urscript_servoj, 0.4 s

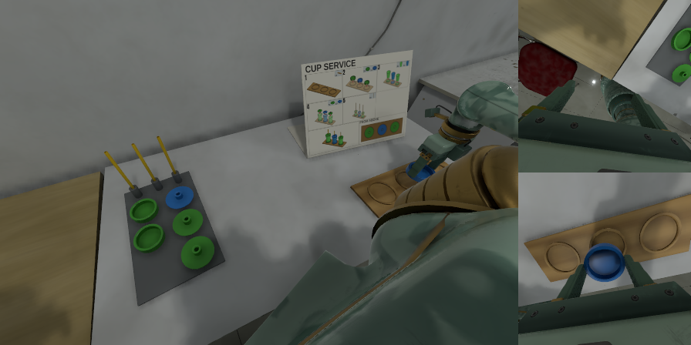R joints 115 133 -105 98 113 -104 20, 131 -671 81, -1 0 -100, -37 -93 0, 69. L joints 129 66 -101 135 145 -113 104, 366 256 245, 0 0 -100, -2 -100 0, 102. Torso joints 245. Base. Head -43 49. Camera 163 -54 521, 48 -45 -75, -68 -73 0
servoj([2.0064, 2.3213, -1.8385, 1.7094, 1.9699, -1.8111, 0.3575]) # right
rq_move(96) # right
servoj([2.2494, 1.1470, -1.7545, 2.3530, 2.5237, -1.9657, 1.8192]) # left
rq_move(19) # left
set_torso([0.245])
set_base([0.000, 0.000, 0.0000])
set_head([-0.7514, 0.8522])

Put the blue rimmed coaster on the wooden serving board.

servoj([2.0189, 2.3185, -1.8591, 1.6739, 1.9455, -1.7900, 0.3205]) # right
rq_move(118) # right
set_base([0.000, 0.000, 0.0002])
